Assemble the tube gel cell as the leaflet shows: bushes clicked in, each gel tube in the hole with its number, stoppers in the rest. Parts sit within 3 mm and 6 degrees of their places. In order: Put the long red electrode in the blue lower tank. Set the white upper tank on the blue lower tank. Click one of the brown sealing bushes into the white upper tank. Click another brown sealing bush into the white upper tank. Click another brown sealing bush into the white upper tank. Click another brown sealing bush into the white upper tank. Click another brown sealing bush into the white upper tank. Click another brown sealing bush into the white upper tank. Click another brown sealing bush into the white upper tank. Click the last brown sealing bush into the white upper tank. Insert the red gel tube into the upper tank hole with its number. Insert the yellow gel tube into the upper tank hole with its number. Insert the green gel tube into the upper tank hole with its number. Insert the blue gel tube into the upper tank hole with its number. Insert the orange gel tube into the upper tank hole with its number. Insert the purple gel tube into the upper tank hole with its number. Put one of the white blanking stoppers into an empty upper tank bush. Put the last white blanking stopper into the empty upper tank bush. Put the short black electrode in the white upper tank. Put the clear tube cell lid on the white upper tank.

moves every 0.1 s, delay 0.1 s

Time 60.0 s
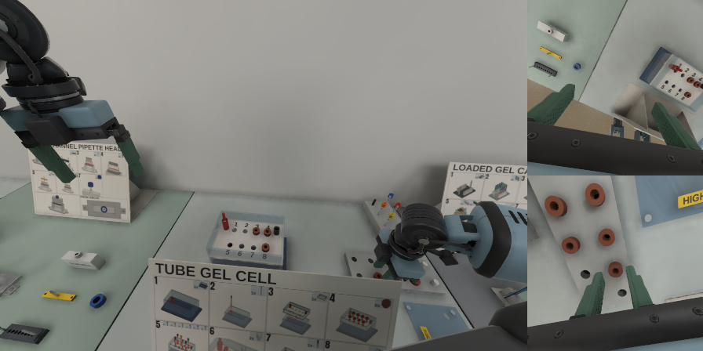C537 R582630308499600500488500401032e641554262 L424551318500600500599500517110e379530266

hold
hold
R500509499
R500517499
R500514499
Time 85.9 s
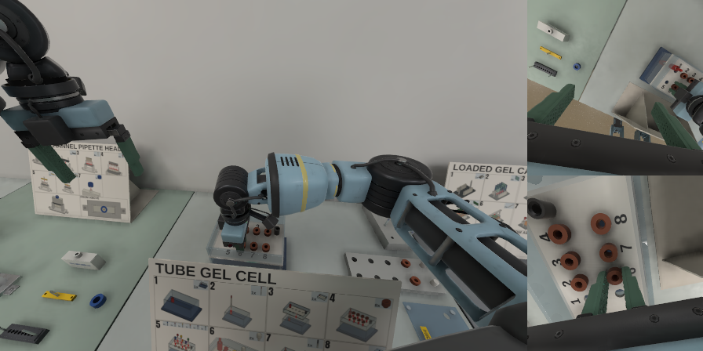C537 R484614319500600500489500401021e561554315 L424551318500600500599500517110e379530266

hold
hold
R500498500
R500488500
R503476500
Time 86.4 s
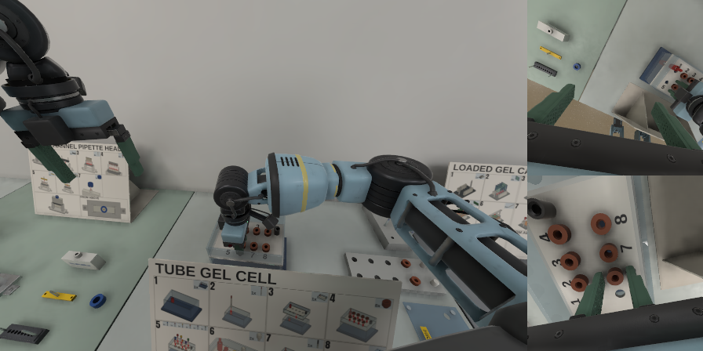C537 R484614319500600500489500401032e561554315 L424551318500600500599500517110e379530266

R519472499
R537474499
R551477499
R558480499499500500500
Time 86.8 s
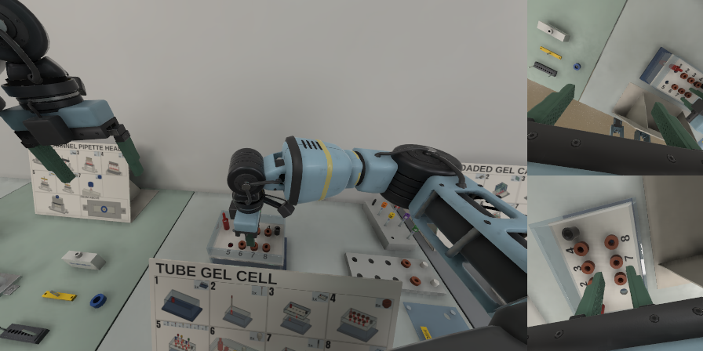C537 R495603318500600501489500401032e570549315 L424551318500600500599500517110e379530266

R560484499
R560487499e557492482
R560490499e557494477
R561495499e555498472
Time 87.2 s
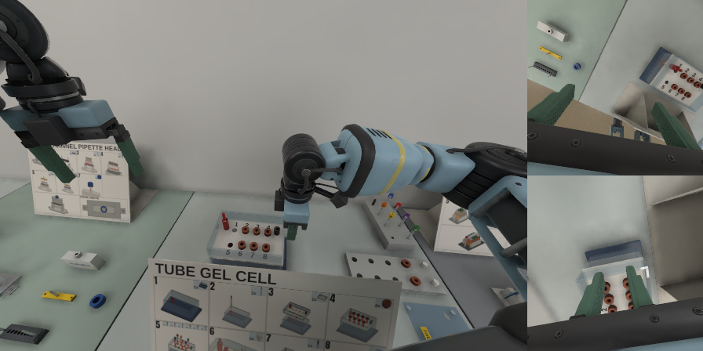C537 R520596318499600500489500401032e594545309 L424551318500600500599500517110e379530266

R562500499
R561504499
R561509499499500500500
R560513499
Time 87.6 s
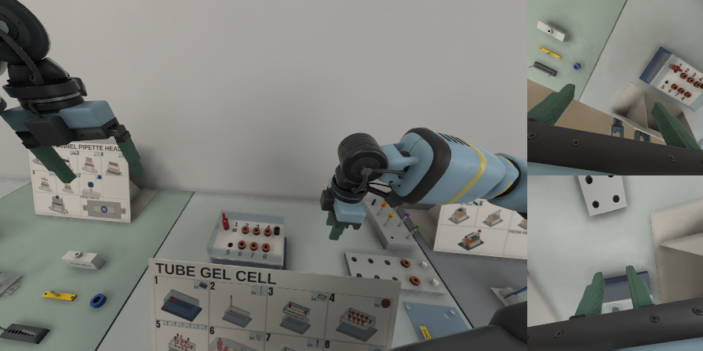C537 R546596318499600500489500401032e617546295 L424551318500600500599500517110e379530266

R558517499
R558521499
R555525499
R554529499
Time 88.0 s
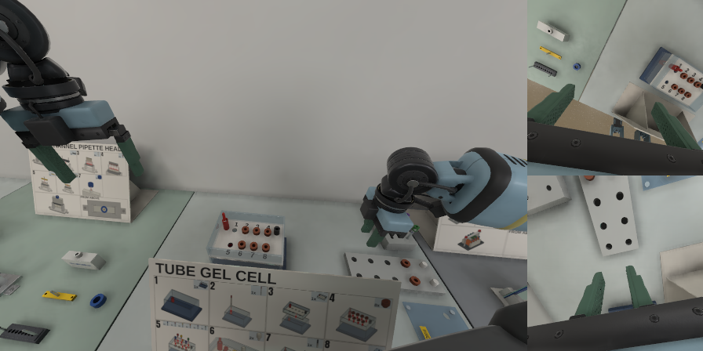C537 R571604318499600500489500401032e634549276 L424551318500600500599500517110e379530266

R553532499
R552534499
R551535499
R548534499
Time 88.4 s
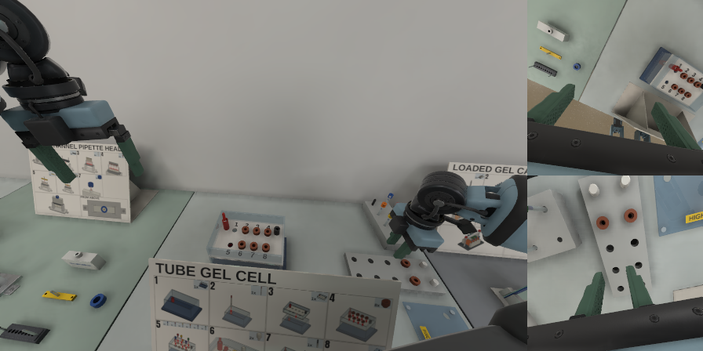C537 R594618318499600500489500401032e642551260 L424551318500600500599500517110e379530266

R537530500
R523524500
R511514500
hold
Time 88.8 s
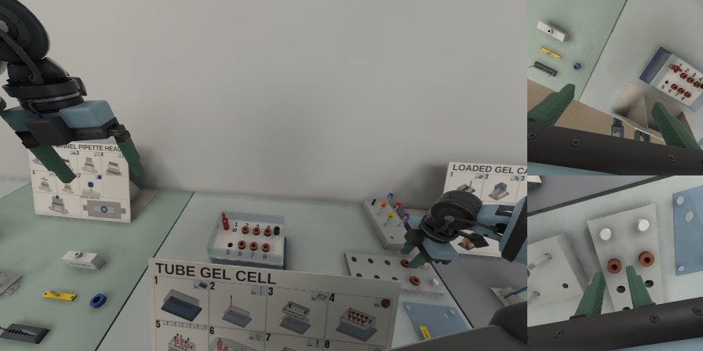C537 R608630317499600500489500401032e644551253 L424551318500600500599500517110e379530266

hold
hold
R500509500
R500518500
R500514500
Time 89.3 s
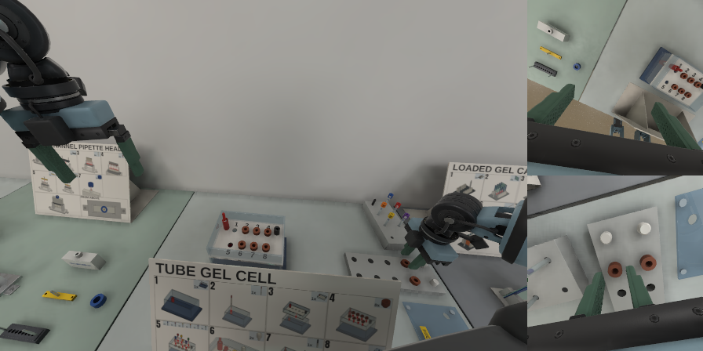C537 R608632318500600500489500401032e644551253 L424551318500600500599500517110e379530266

hold
R500500500
hold
R500500500500500500468
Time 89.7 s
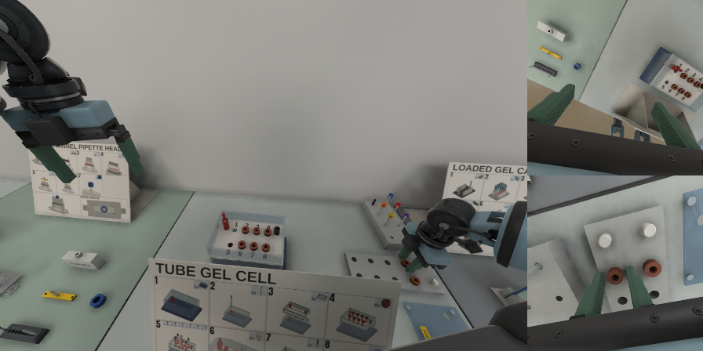C537 R608635317500600500489500401032e644552254 L424551318500600500599500517110e379530266

hold
hold
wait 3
R500498500
R500486500
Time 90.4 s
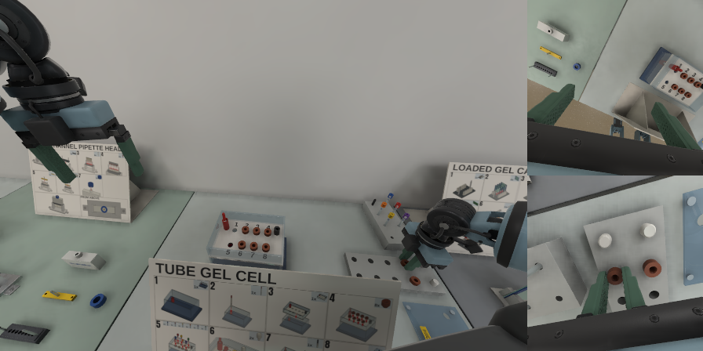C537 R608635317500600500489500401021e644552254 L424551318500600500599500517110e379530266

R497473500
R481466502
R463464504
R451464506
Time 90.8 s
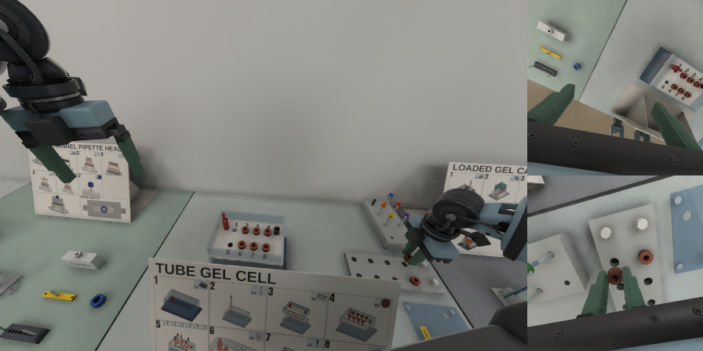C537 R605626318499600501489501401021e644551253 L424551318500600500599500517110e379530266

R447465507e488497534
R446466507
R444465507
R443468506
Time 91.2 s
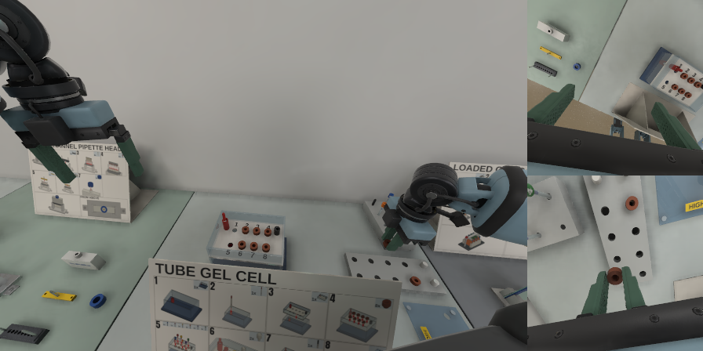C537 R584610320500600501489501401021e639550266 L424551318500600500599500517110e379530266

R442472507
R440477507
R439481508e458491546
R438486507e454490543
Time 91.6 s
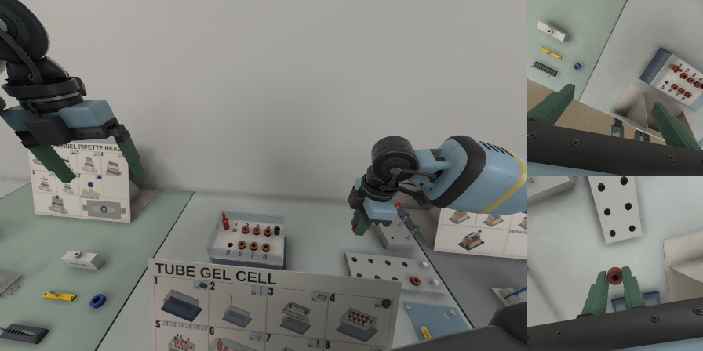C537 R558598323500600500489500401021e627548286 L424551318500600500599500517110e379530266

R437489508
R436494507501500500500
R436498508
R437504508
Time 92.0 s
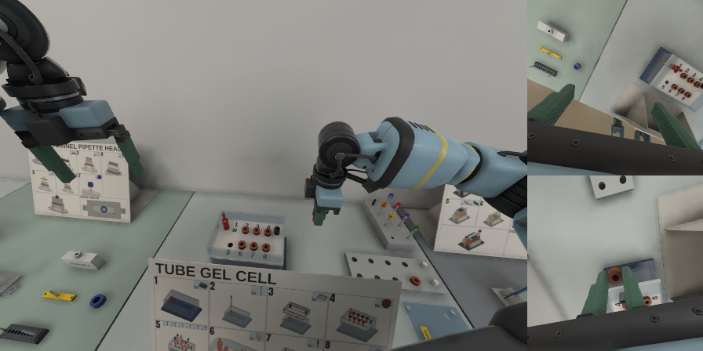C537 R531593326500600500489500401021e605544304 L424551318500600500599500517110e379530266

R437508507e442500521
R437513507
R437516508
R439519508
